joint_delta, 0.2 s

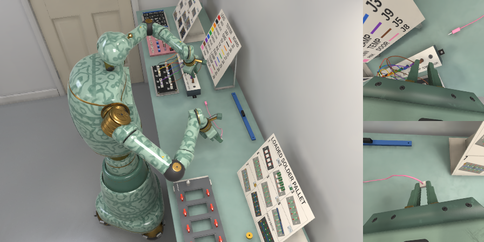R joints 61 43 -66 116 68 -104 82, 527 -195 126, 54 -4 -84, 19 -97 17, 15. L joints 97 52 -99 110 100 -105 51, 502 295 156, 24 24 -94, -63 -70 -34, 22. Torso joints 342. Base. Camera 213 -1266 1448, 8 68 -73, 98 -17 -5

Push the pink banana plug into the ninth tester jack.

R500501500500500501499485 L492403471430537448466500 B500500500
